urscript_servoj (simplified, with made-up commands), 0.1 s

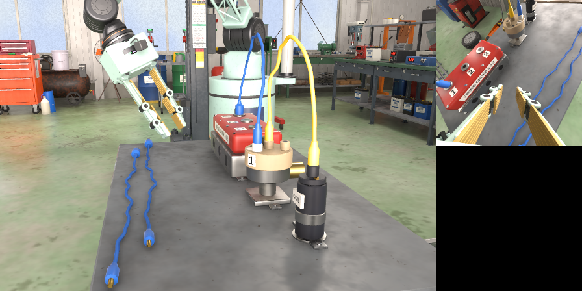R joints 43 45 103 42 51 80, 682 -363 118, 23 48 -84, 47 -81 -34, 41. Torso joints 146. Camera 1737 -433 331, -95 18 -25, 19 98 -1
servoj([0.7428, 0.7896, 1.7976, 0.7245, 0.8829, 1.3909])
rq_move(196)
set_torso([0.146])

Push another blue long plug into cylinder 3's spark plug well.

servoj([0.7263, 0.7463, 1.8500, 0.5583, 0.7844, 1.6130])
